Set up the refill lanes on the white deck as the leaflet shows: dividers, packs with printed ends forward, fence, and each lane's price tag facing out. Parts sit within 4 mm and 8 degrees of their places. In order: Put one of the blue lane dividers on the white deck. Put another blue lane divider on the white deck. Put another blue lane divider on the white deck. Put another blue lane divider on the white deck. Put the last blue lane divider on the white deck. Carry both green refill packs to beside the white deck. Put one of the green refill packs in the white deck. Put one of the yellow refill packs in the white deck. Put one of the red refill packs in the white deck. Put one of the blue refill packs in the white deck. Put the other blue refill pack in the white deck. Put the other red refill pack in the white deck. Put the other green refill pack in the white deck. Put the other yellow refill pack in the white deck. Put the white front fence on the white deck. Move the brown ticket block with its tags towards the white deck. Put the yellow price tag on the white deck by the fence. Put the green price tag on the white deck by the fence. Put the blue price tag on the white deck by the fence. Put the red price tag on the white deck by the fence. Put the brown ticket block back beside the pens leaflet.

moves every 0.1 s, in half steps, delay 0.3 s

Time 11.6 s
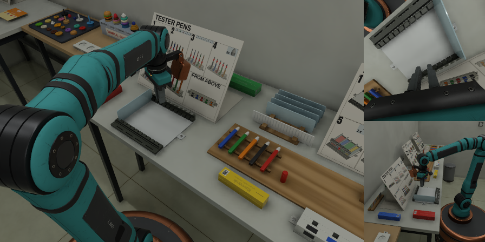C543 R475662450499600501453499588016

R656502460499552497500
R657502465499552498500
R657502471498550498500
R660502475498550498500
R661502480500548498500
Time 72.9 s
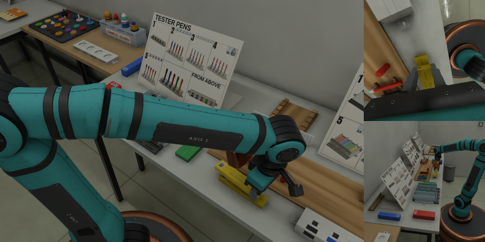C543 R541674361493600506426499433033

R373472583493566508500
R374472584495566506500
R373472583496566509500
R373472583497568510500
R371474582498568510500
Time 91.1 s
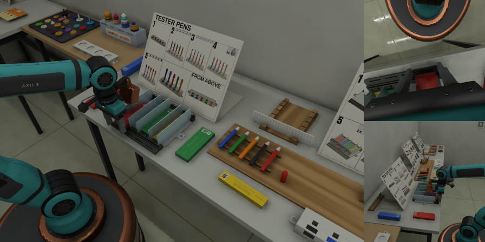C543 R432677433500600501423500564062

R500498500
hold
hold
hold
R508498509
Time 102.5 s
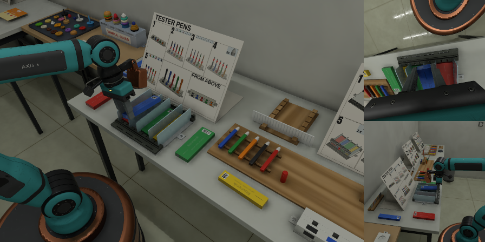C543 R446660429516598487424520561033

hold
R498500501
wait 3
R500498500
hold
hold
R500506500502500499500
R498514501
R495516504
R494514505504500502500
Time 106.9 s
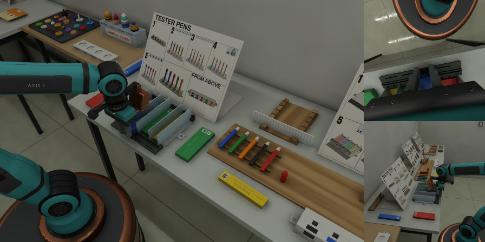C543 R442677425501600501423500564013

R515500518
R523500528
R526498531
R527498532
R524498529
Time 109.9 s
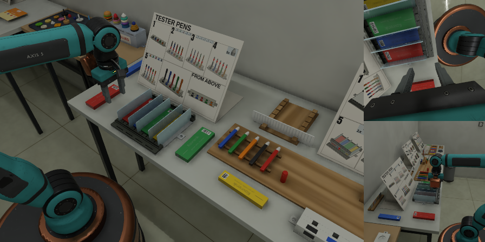C543 R434653448495600502442499419053

R458522631501412504500
R459522630501412504500
R460522628502412504500
R464522625502412504500
R472522621501414504500
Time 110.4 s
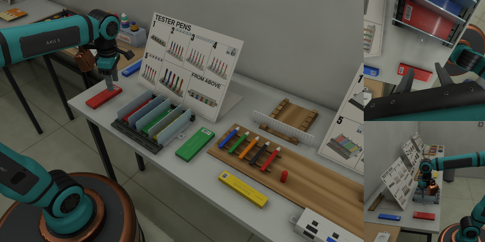C543 R427657471493600498496498400053

R481520615501414504500
R490520610502412505500
R500520610502416505500
R512522619502438504500
R524524631502464501500
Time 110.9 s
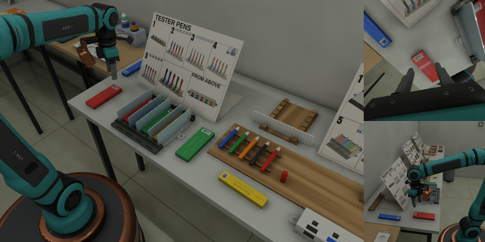C543 R421661494493600494551498414053

R542526638
R557526639
R572526633
R583526629
R591526622
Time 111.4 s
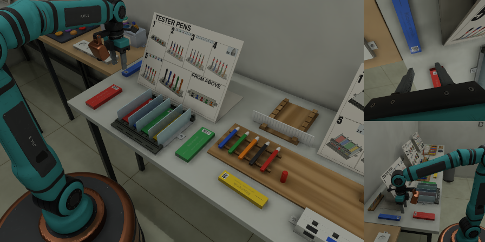C543 R425665518493599492576500435053

R593524615
R581520599
R565514579
R541508549
hold
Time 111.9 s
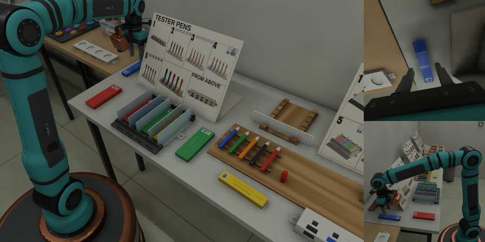C543 R441670542493599492576500435053

hold
R503498500
hold
hold
R500518497
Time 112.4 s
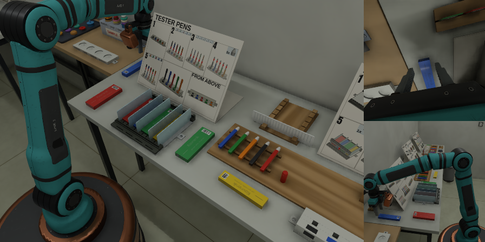C543 R448672550493599492576500435053

R500536497
R500554497
R499556498
R499540498
R499522498500500500460
R499506496500500500460
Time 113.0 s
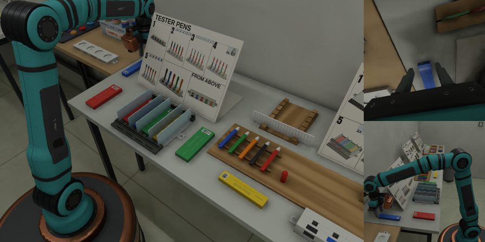C543 R448678550493599492576500435053

R500498497500500500460
R500496497500500500467
R497494497
R494476492
R484456485500502500500
R461448467503514500500
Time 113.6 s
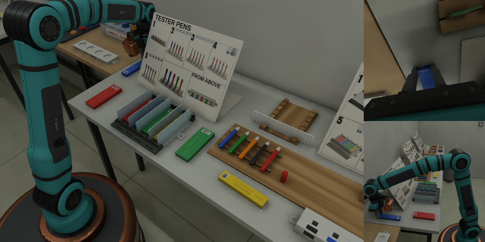C543 R448682550493599492576500435033

R435452448503528500500
R407464427503540500500
R392468412504546502500
R388472397503550503500
R396472387503552503500
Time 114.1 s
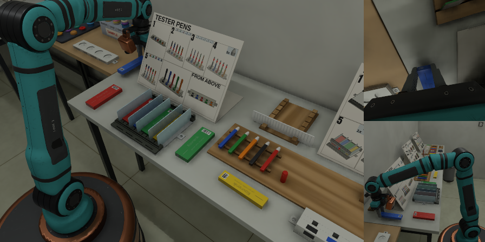C543 R444676547493600493573500431033

R416474381503554502500
R436476380504556500500
R463478387503566499500
R484480392503576497500
R503482393504584495500
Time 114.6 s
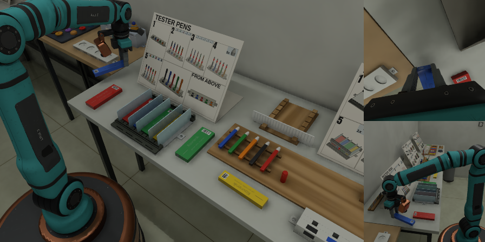C543 R424671529491600498547502412033

R516482389503586495500
R529482379503588494500
R535480372504588494500
R540480369503588494500
R540480368503588493500
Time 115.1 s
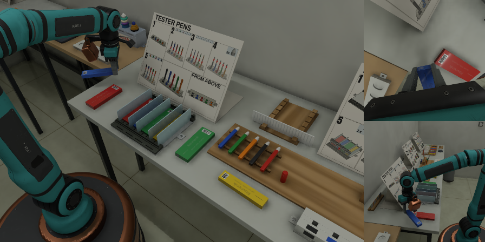C543 R421668508494600505501505400033

R541480369504590492500
R541480369503590492500
R541480367502590492500
R543480366502588493500
R542482366503588491500
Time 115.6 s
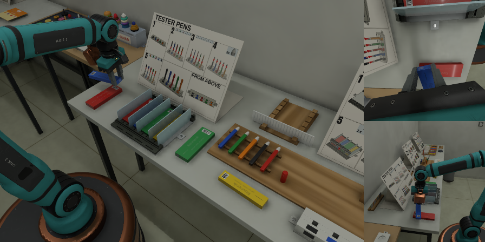C543 R428664484501600508446508416033

R542480369503590492500
R539482375502590492500
R536482385501592492500
R534484395498592493500
R531484404495592493500
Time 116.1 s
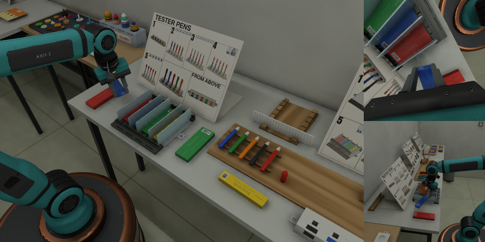C543 R436661460510599508409512460033

R529484415494590494500
R527486424494588494500
R523488437493584495500
R518494448494576495500
R514506461494558496500
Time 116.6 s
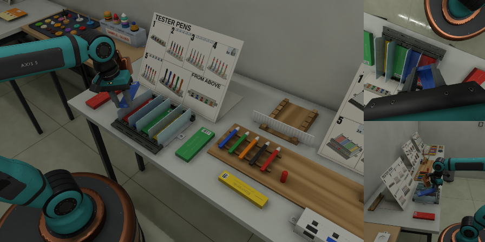C543 R442659440516599499403516518033

R509518472496536498500
R506518481498518497500
R503512490499508498500
hold
hold
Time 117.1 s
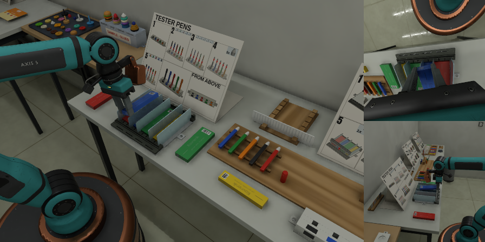C543 R446658430516598488422520559033

hold
R499508498
R497516500502500499500
R496518501
R493514503503502500500
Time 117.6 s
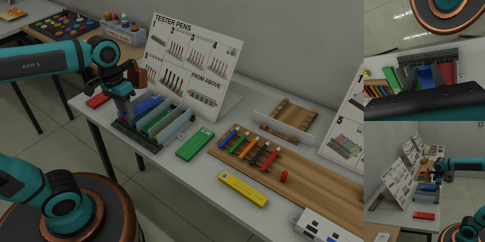C543 R446660429516598487424520562033

R494516502510502510500
R496520501518504519500
R499528498525504524500
R502536499528504521500
R500544497526502509500
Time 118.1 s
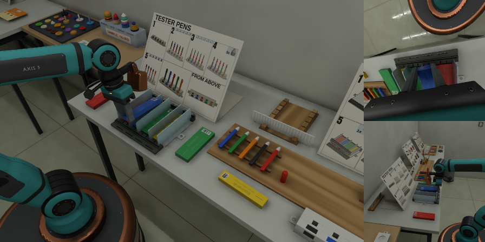C543 R445663429514598489424518563033

R500550497523500499500
R499548498516500494500
R499542498
R500528500505500496500
hold
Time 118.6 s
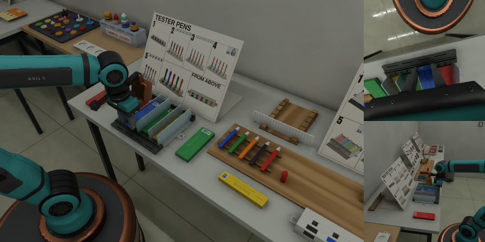C543 R446671429505600505424500565033

hold
hold
hold
R499498498500500500514
R499498498500500500509
hold
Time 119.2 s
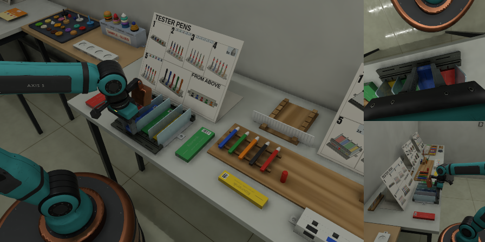C543 R446676429507599508424500565033

hold
R499498498
R492500491
R484500482
R479500476
R478500474
hold
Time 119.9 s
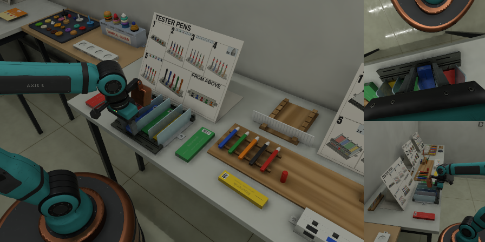C543 R445676428507599508424500565042

hold
R496498495
hold
R499498498500500500460
R499498498500500500460
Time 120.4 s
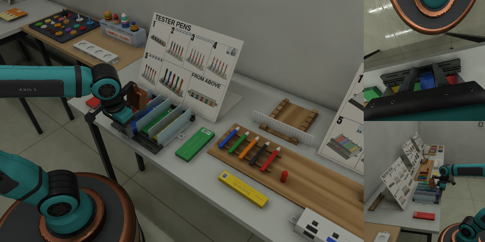C543 R442676425507599508424500565042

R500498500500500500461
hold
hold
hold
R504500505
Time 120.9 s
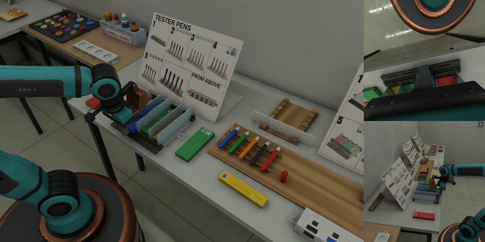C543 R442676425507599508424500565000

R512500514
R520500523
R525498529
R526498530
R526498530
R521500527
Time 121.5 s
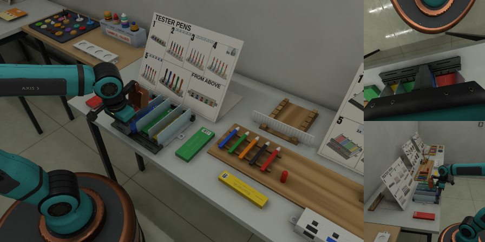C543 R444676427507599508424500565000

hold
hold
R501498502
R500498500
hold
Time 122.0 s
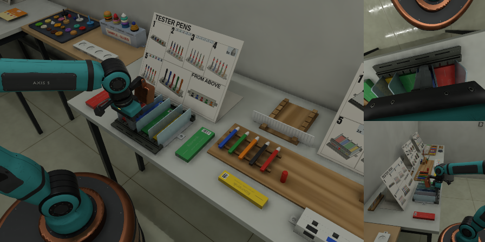C543 R448676432507599508424500565000

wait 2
R500474500
R497448500
R493418504
R485406510
R465420527
R444446545
